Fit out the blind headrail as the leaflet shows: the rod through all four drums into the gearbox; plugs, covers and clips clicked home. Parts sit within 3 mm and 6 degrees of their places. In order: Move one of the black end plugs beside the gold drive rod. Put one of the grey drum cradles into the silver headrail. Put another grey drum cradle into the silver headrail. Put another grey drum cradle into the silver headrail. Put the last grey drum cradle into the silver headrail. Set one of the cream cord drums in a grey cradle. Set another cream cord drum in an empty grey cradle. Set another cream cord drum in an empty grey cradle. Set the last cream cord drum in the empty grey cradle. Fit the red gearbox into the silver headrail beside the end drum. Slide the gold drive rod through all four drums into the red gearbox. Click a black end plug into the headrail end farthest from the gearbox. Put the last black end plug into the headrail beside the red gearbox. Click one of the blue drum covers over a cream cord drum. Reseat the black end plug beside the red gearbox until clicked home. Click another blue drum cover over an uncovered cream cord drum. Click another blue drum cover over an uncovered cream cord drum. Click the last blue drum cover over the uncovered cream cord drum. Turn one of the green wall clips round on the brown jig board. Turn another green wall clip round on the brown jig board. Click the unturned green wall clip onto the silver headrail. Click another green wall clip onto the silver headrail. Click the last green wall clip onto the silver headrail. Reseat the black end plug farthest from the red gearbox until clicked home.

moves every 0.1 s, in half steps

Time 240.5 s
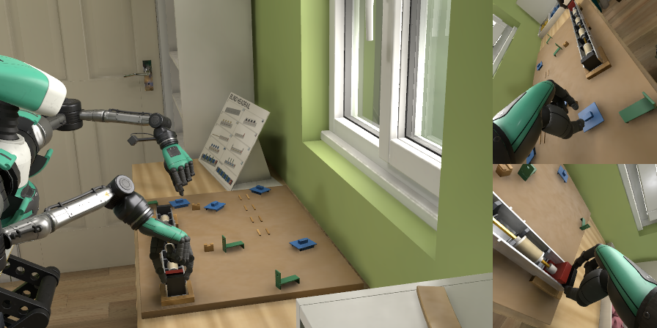C517 R454651542506595469598499518019t515524624i518571625m507545563r490543556l478542551e380601480 L440650684514599506458500591009t515471625i516435626m506457574r490460566l478460560e346598728

hold
hold
Rt503537486
hold
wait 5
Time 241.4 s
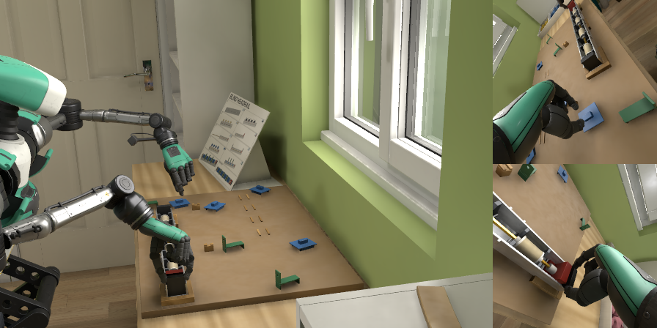C517 R454651542506595469598499518019t515524624i518571625m507545563r490543556l478542551e380601480 L440650684514599506458500591009t515471625i516435626m506457574r490460566l478460560e346598728

hold
hold
hold
hold
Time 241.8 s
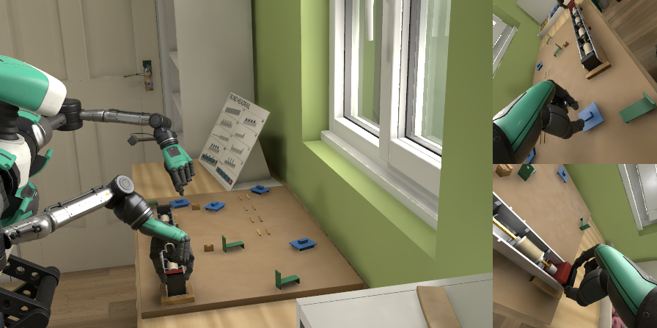C517 R454651542506595469598499518019t515524624i518571625m507545563r490543556l478542551e380601480 L440650684514599506458500591009t515471625i516435626m506457574r490460566l478460560e346598728

hold
hold
L496502501500502500500i499501500
L494508502
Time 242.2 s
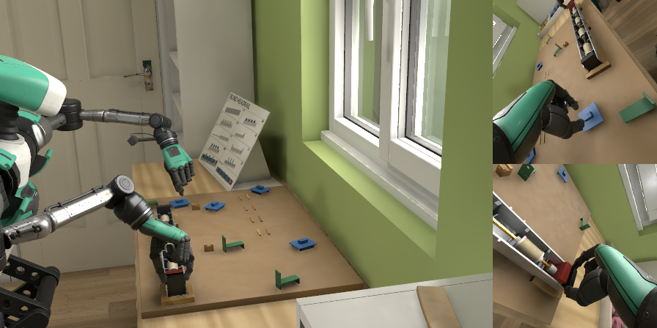C517 R454651542506595469598499518019t515524624i518571625m507545563r490543556l478542551e380601480 L440651684514599506459500591009t515471625i515435626m506457574r490460566l478460560e346598728

L494518502i500501500
L497524502
Rt502537485 L498526501
L500522500
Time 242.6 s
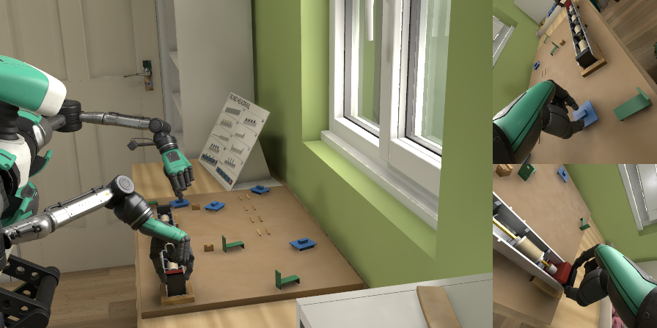C517 R454651542506595469598499518019t515524624i518571625m507545563r490543556l478542551e380601480 L440655684514599506459500591009t515471625i515436626m506457574r490460566l478460560e346600728

L500516500
L500510500
hold
hold
Lt501499500
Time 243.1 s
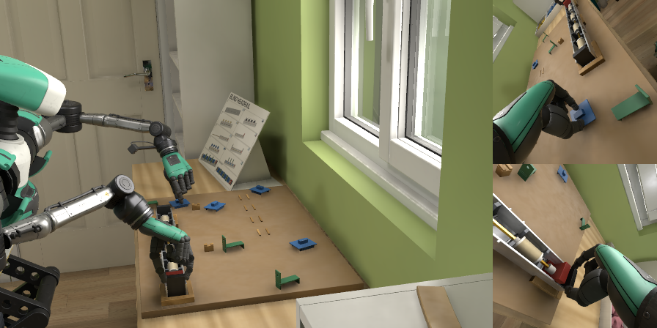C517 R454651542506595469598499518019t514524624i518571625m507545563r490543556l478542551e380601480 L440657684514599506459500591009t515471625i515436626m506457574r490460566l478460560e346600728

R500500500t501519495i500481495 Lt500494500i500506500
R500504500t501500500i500499500
R500506500t500499500i500501500 Lt501493500i501507500
Rt500499500i501501500 L498506501t500494499i501509499
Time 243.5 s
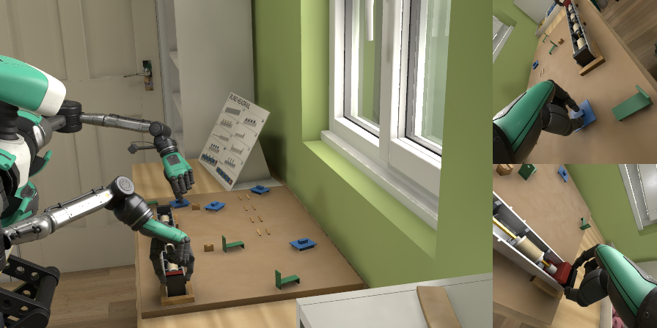C517 R454651541506595469598499518022t514522624i518573625m507545563r490543556l478542551e380601480 L440657684514599506459501591003t515466625i515440627m506457574r490460566l478460560e346600728

Rt500499500i501501500 Lt500499499i501509499
Rt500498500i501502500 Lt500496499i501507499
R501490502t500492500i499507500m500499504r500499502l501498502 Lt501491497i502509496m500500499r500500499l501500499
R501470502t501493500i498507500m500498507r500498506l501498503 Lt501485496i502513495m500500497r500500497l501500497
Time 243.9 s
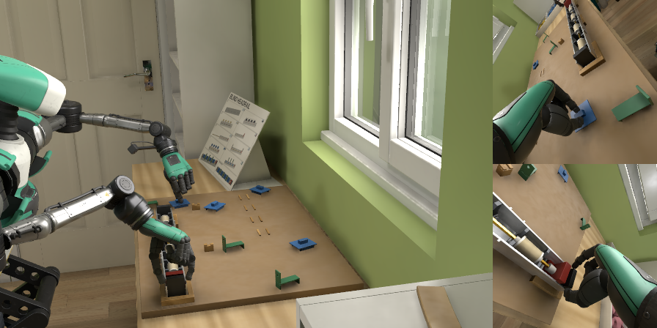C517 R454650542506595469598500518029t514517624i518578626m507544565r490542557l478540552e380601480 L440657684515599506459501591001t515466625i516443626m506457573r490460565l479460559e346600728

R501454502500498500500t501496500i497503500m500498507l500498505 Lt502484495i503515494
R502450503503494500500i498499500m500500506r500499503l500499504 Lm500500497r500500497l501500497
R516448510504484502500t500501500i499497500m500501504r500500502 Lm500500497r500500497l501500498
R537446521507472502500m500501503r500500502l501500502 Lm500500497r500500497l500500498
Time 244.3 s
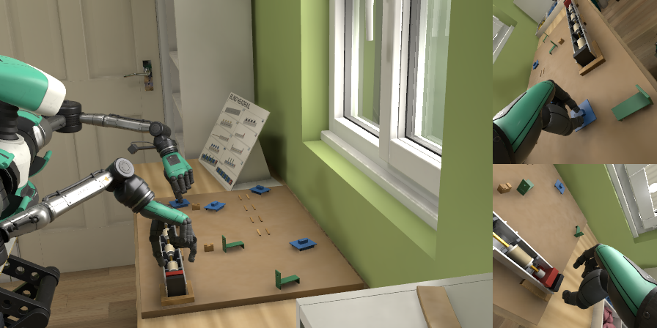C517 R456640543508596472596500527030t515515624i515578625m507543573r490541562l478539557e380600480 L440657684515599506459501591000t515465625i516443626m506457569r490460561l479460555e346600728

R559454533511460504500r500500502e526482510
R576472542512452506500r500500502l500500502e539476517 L497504500m500500497r500500497l500500498
R580486544512450506500r500500502l500500502e545482525 L497498500
R572496540512454506500 L498488501m500500497r500499497l500499498
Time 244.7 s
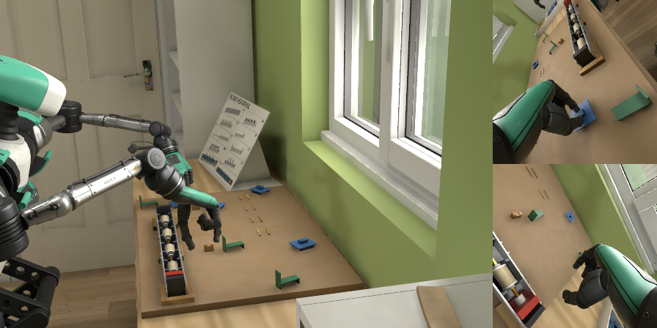C517 R472634552511598483582501557030t515516624i515578625m507544574r490541565l479539559e388596484 L440657684514599506459500591000t515465625i517443626m506457566r491460558l479460553e346600728

R558498531509464505500 L499470498
R543500522507474502500 L499452496500494500500t501488496i501513495m500499498l500499498
R526502513504482502500 L500440480501484502500t501492498i501509497m500499498r499499499l500499499
L500432454501472502500t501493498i501507497m500499499r499498500
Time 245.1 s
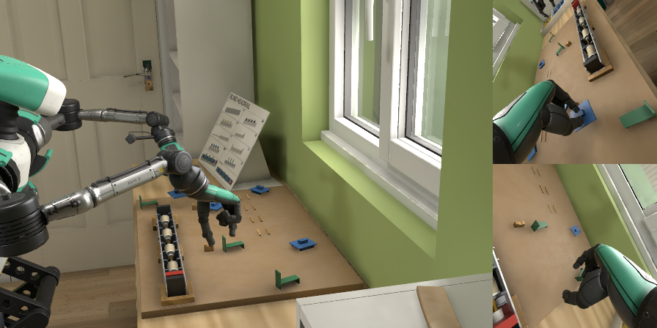C517 R479635557510599489571500571030t515516624i515578625m507544574r490541565l479539560e395595488 L440647682513599507452500588001t515465625i516443626m506456564r490459557l478459551e345598728

R501500502 L502438425501460502500i501507498m500500501l500500501e516472495
L503460398502448503500t501491497i501509497r500499501e535466490
L504480382502440503500t501489497i501511497e561462480
Re500498500 L503492375502436503500t501488497i502513496m500500499r500499499l501500499
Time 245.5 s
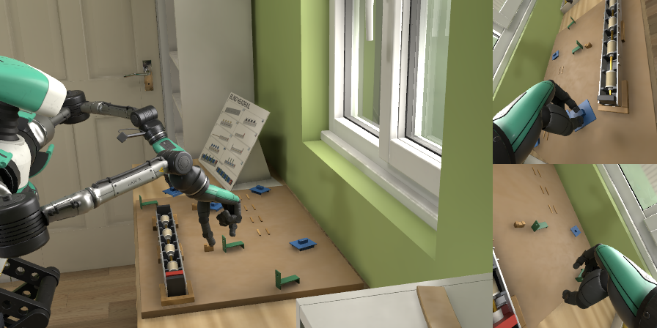C517 R479635557510599489571500571030t515516624i515578625m507544574r490541565l479539560e396596488 L440639660507599514423497563001t515465624i516443626m506456565r490458557l478459552e352592726

L503496375501434502500t502486496i503515495
L502498374500432503500t502486495m500499498l500499499
L504500372500432503500i502515494
L505500374501432504500
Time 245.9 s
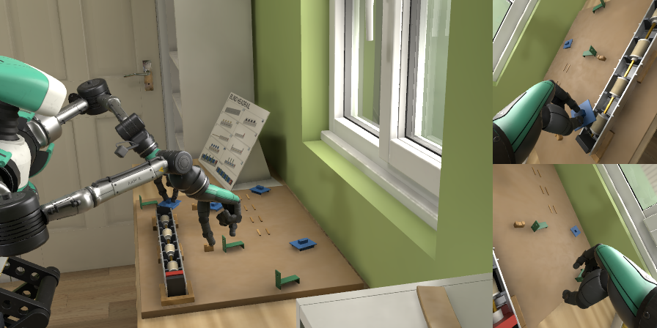C517 R479635557511599489571500571030t515516624i515578625m507544574r490541565l479539560e396595488 L440639634498599516402495520001t515465624i517443626m506455563r490457556l478458551e376581711

L505502381500436503500e607462367
L503510401500446503500e580474378
L501520428501460502500
L499530457500474500500
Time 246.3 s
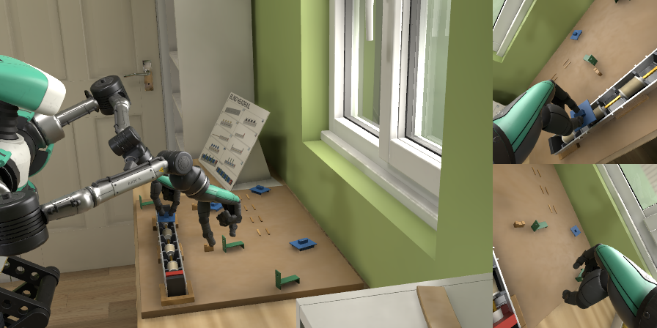C517 R479635557511599489571500571030t515516624i515578625m507544574r490541565l479539560e396595488 L441642615491599514401493484001t515465624i516443626m506455563r490457556l478458551e394576687

L501530482500486500500t502487496i502512496r500500499
L501518494t502489497i502511497
Lt501493498i501507498
Lm500501501r500500501l501501501
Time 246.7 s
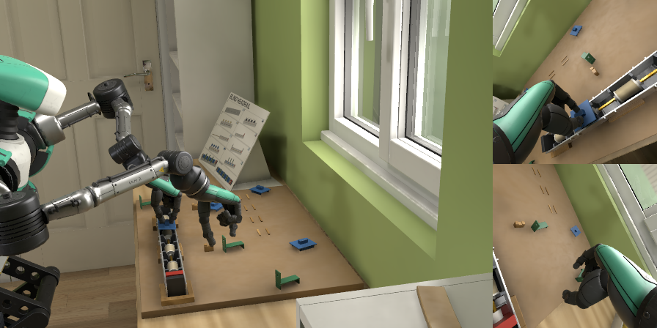C517 R479635557511599489571500571030t515516624i515578625m507544574r490541565l479539560e396595489 L441645613490599514402493480001t515465624i516443626m506455563r490457556l478458551e396578683

Lm500501502r500501502
L498500501499500498500m500501503l501501502
L497500502495498494500
L497500502494496492500
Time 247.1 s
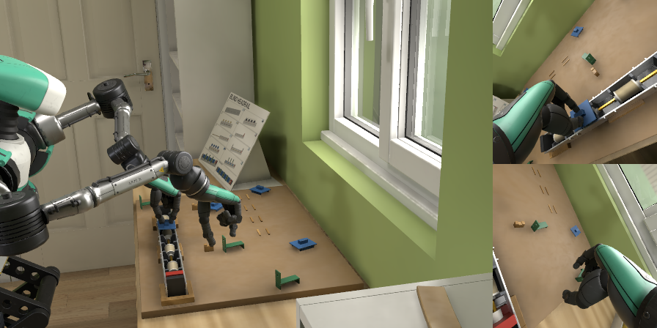C517 R479635557510599490571500571030t515516624i515578625m507544574r490541565l479539560e396595488 L441646614493599511402496480001t515465624i516443626m506456566r490458558l479459553e396578684

L497504502
L498510501
L500508500
L502504499
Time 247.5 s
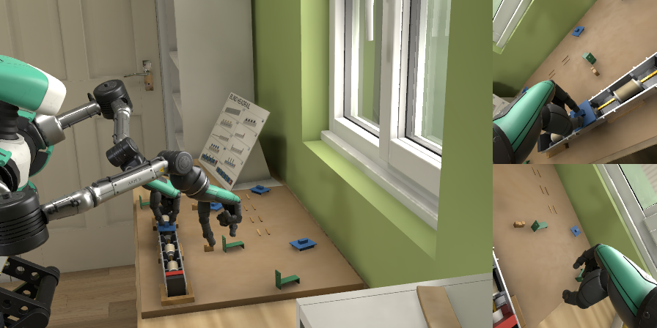C517 R479635557510599489571500571030t515516624i515578625m507544574r490541565l479539560e396595488 L440647614494599511402496479001t515465624i516443626m506456566r490458558l479459553e396579685

L503502500
L500504500502500499500
L497508500503500495500
L494510499504500489500
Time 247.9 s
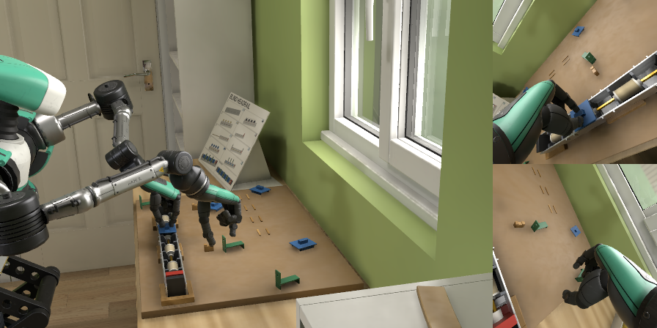C517 R479635557511599489571500571030t515516624i515578625m507544574r490541565l479539560e396595488 L441649614497599512402499479001t515465624i516443626m506456566r490458558l479459553e396579684

L494508499501500489500
L496504498499500493500t501491498i501508497r500500501
Lt502490498i502510497r499500500
Lt502489497i502511496m500499499r500500499l500500499
Lt502488497i502513496m500499498r500499498
L500506500t502487496i502515495l500499498
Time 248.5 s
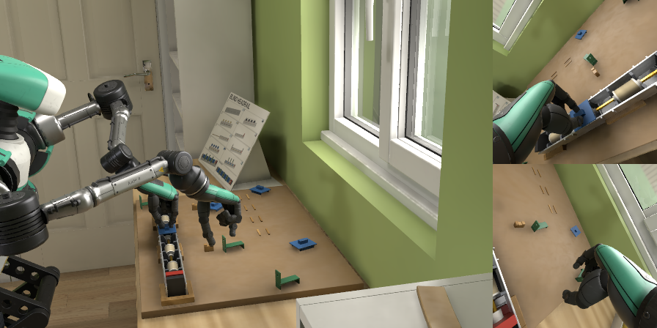C517 R479635557511599489571500571030t515516624i515578625m507544574r490541565l479539560e396595488 L440649613501599512402504479001t515464625i516442626m506455564r490457557l478459552e396579684

L498514501t503486495m500500498
L498520501i503515494
L498526501r500500499
L498530501t502486495
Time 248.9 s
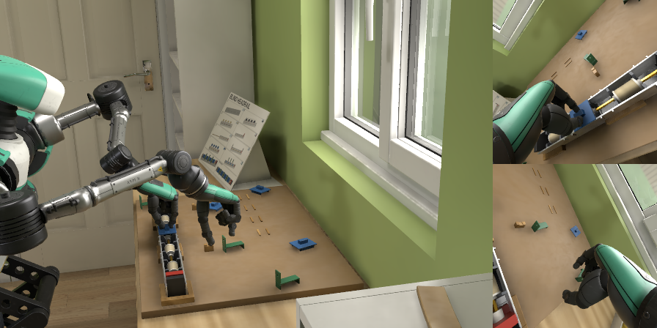C517 R479634557511599489571500571030t515516624i515578625m507544574r490541565l479539560e396595489 L440649614502599512402505479001t515464624i516442626m506455563r490457556l478458551e397579684

hold
R504502499 L500522500e503504495
L500512500e501496494
L500502500
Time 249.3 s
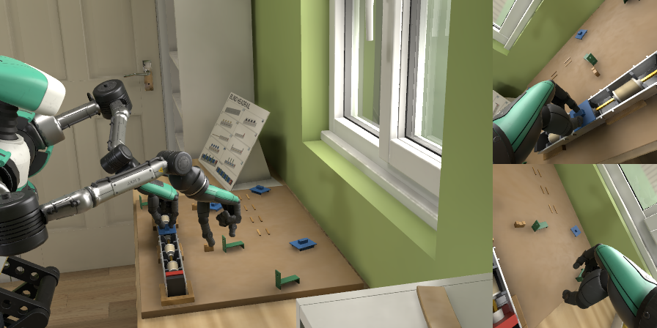C517 R479635557511599489571500571030t515516624i515578625m507544574r490541565l479539560e396595489 L440649614501599512402504478001t515464624i516443626m506455563r490457556l478458551e396579683

L500496500
L499492498
L499492498
Lt501486496
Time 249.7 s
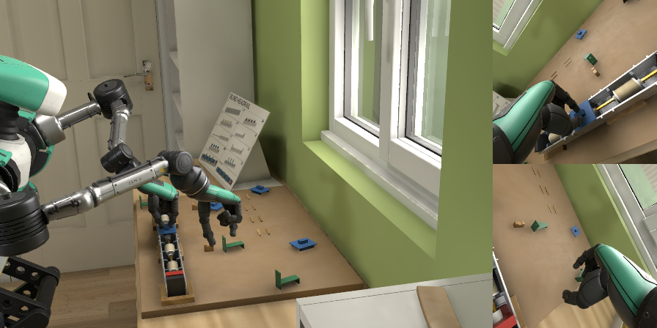C517 R480635557511599489571500571030t515516624i515578625m507544574r490541565l479539560e396595488 L440649614501599512402504479001t515464624i517443626m506455563r490457556l478458551e396578683

hold
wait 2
Rt500499500i499501500 L500502500t501492498i501509498
L500506500t500499500i500501500
Ri500501500 Lt500501500i500499500
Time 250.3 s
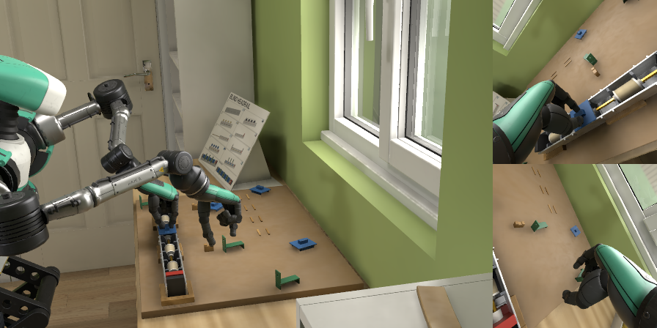C517 R479635557511599489571500571031t515515624i515578625m507544574r490541565l479539560e395595488 L440649614501599512402504479001t515465625i517442627m506455563r490457556l478458551e396578683

Lt500501499i500498499
Lt500502499i500498499
R497500500500502500500 L499500498t500503500i500498500
R483500491499510498500 L499486498t500506500i499494500m500500502r500502502l500501501
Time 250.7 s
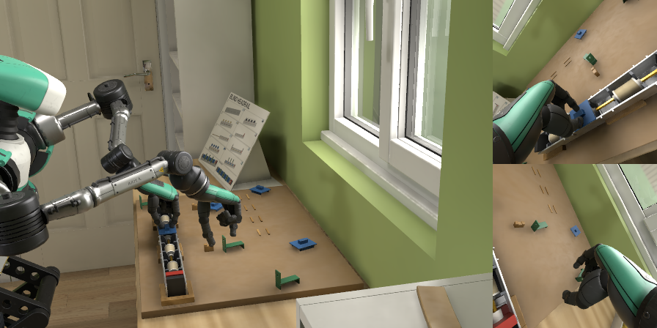C517 R479635557510599489571500570031t515515624i515579626m507544574r490541565l479539560e395595488 L440649614501599512402504479004t515467624i517440626m506455563r490457556l478458551e396579683

R467498480496520495500 L498470501500502500500m500501507r500502506l501502505
R448498470493532495500 L498458501500508500500t500502500i499497499m500501505r500500505l500501504
R435500462491542495500 L494454502501516502500i499500499m500502505r500501503l501502504
R425502457491550495500 L488448504501528502500i499501500m500501504r500500502l501502503e474476531
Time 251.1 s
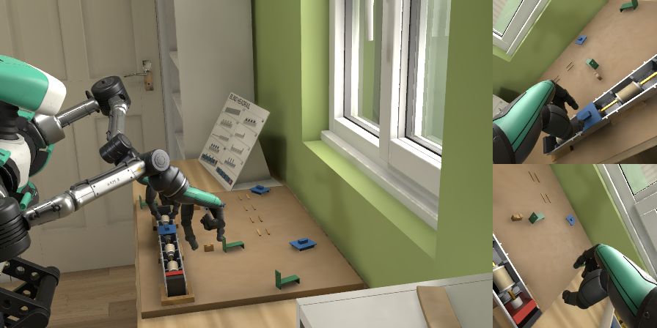C517 R469635551511598483585500553031t515515624i515579626m507544574r490541565l479539560e387596483 L440642614501599512401503485010t515471624i515435625m506457569r490459561l478460555e394576686

R423506457489552496500 L482448509501538502500m500501504r500500502l501501503
R433518464489544496500 L471460512501546502500r500500502
R449534471490534497500 L466482514502550503500i500501500m500499502r500500502
R471540482493524501500 L468494515502548503500r500500502l500500501
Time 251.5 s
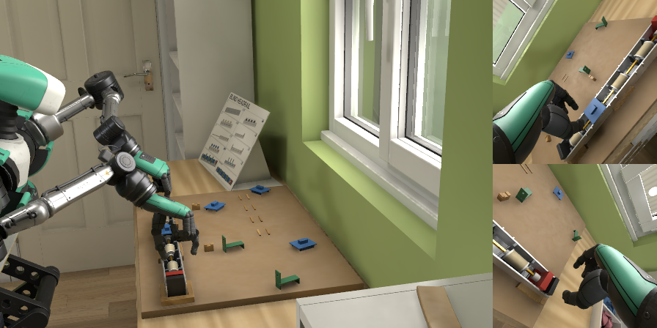C517 R455638542508596473597499524031t515515624i515579626m507544574r490541565l479539560e379599479 L434634616504599513401502516009t515471624i515435626m507457573r490459564l479461558e387574697

R487536493497514502500 L473498511501540502500r500500502l500500501
R496522498 L479498509500530500500
R500508500498500501500 L485500507500520500500m500500501r500501501e480502520
R500500500 L492500503501510502500
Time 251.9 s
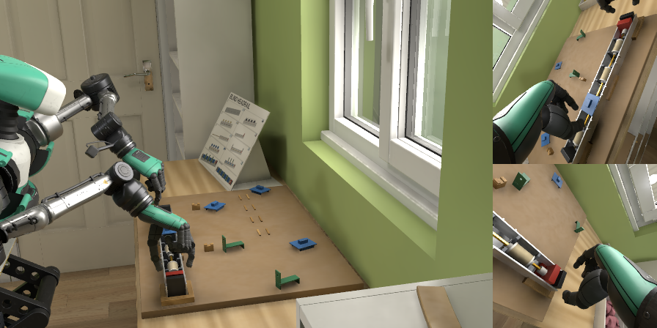C517 R454643541506596471598500518031t515515624i515579626m507544574r490541565l479539560e380600479 L430633618507599513408501539009t515471624i515436626m507457574r490459566l479461559e381576704

L498500501501504502500
hold
hold
R497516500500498500500
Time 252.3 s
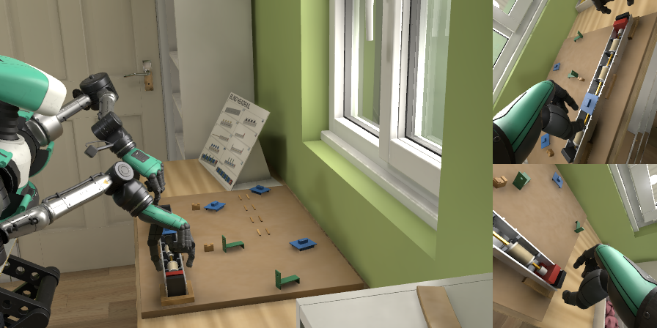C517 R454643541506596471598500519031t515515624i515579626m507544574r490541565l479539560e380600479 L430634618506599514409500541009t515471624i515436626m507457574r490460566l479461559e381576705

R497532500500496500500
R497534500
R499526498
R500516500
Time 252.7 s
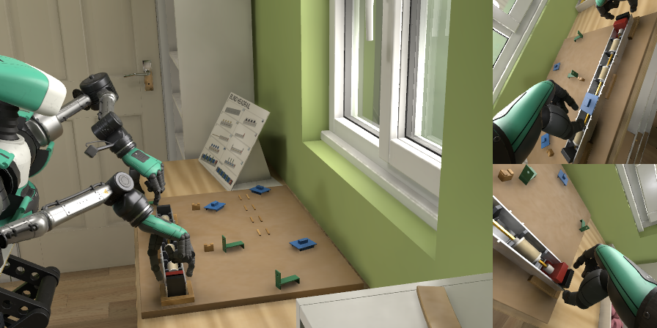C517 R453649541506596471598500520031t515515624i515579626m507544574r490541565l479539560e379601479 L430634618506599514409500541009t515471624i515436626m507457574r490460566l479461559e381576705

R500510500
hold
hold
hold
Rt500505500i500495500
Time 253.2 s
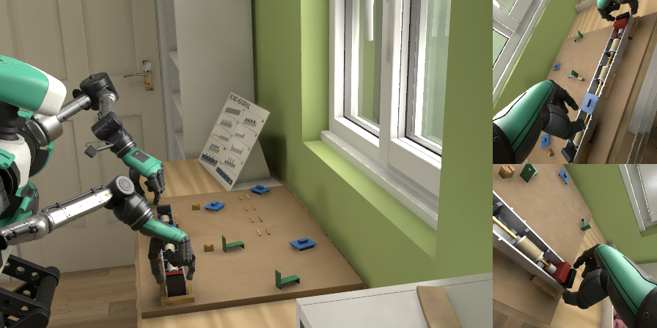C517 R454651541506596471598500520031t515515624i515579626m507544574r490541565l479539560e379601479 L430634618506599514409500541009t515471624i515436626m507457574r490460566l479461559e381576705

hold
Rt500505500i500495500
Rt500504500i500495500
Rt500504500i500495500
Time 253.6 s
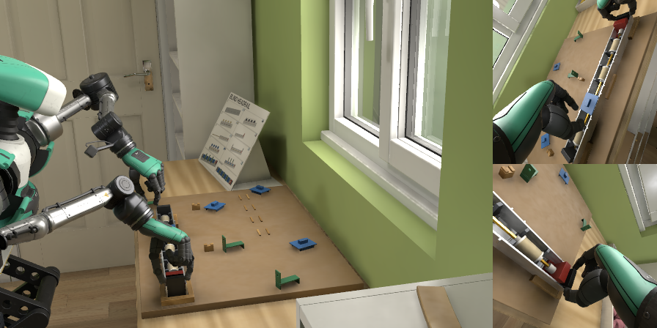C517 R454651541506596471598500520023t515520624i515573626m507544574r490541565l479539560e379601479 L430634618506599514409500541009t515471624i515436626m507457574r490460566l479461559e381576705

Rt500504500i500499500
Rt500502499i500496499
Rt501506499i501492498m500500499r500500499l500500499
Rt501510498i501487497m500500497r500500497l501500497
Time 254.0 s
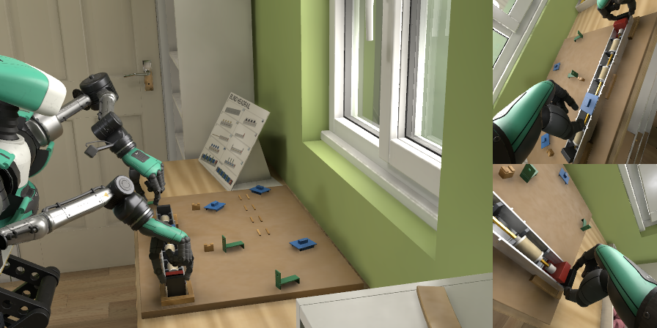C517 R454651541506596471598500520021t515521624i515572625m507544574r490541565l479539559e379601479 L430634618506599514409500541009t515471624i515436626m507457574r490460566l479461559e381576705

Rt501512498i502487498
Rm500500497r500500497l501501497
Rm500500497r500500497l501500497
Ri501487497m500500497l500500498
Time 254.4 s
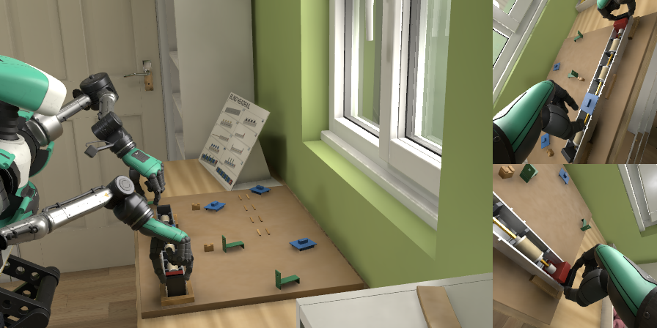C517 R454651541506596471598500520020t515522624i516571626m507544570r490541561l479539556e379601479 L430634618506599514409500541009t515471624i515436626m507457574r490460566l479461559e381576705

Rm500500497r500500497l500500498
hold
Rm500500497r500501497l500501498
hold
Rm500500497l500501498
R498498501m500501498r499501499
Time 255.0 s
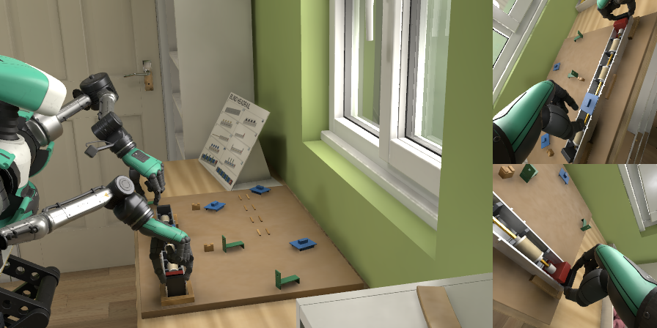C517 R454651541506596471598500520020t515522624i515571626m507544564r490541557l479540552e379601479 L430634618506599514409500541009t515471624i515436626m507457574r490460566l479461559e381576705

R498496501
R498492501
R499490498r500501499l500501499
R499490498
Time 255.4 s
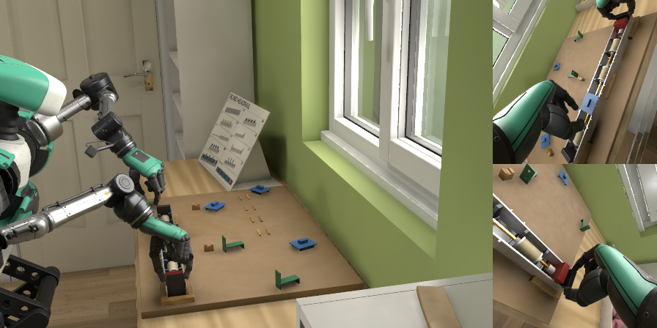C517 R454650541506596471598500520021t515522624i515571625m507545563r490542556l478541551e379601479 L430634618506599514409500541009t515471624i515436626m507457574r490460566l479461559e381576705

hold
hold
hold
R498490501
R498480501
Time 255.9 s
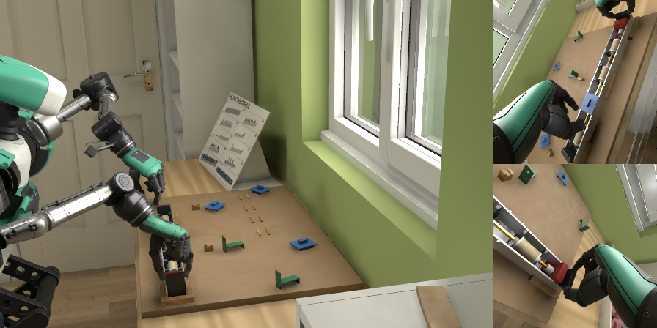C517 R454649541506596471598500520021t515522624i515571625m507545563r490543556l478542551e379601479 L430634618506599514409500541009t515471624i515436626m507457574r490460566l479461559e381576705

R500474500
R500474500
R499476498
R499476498
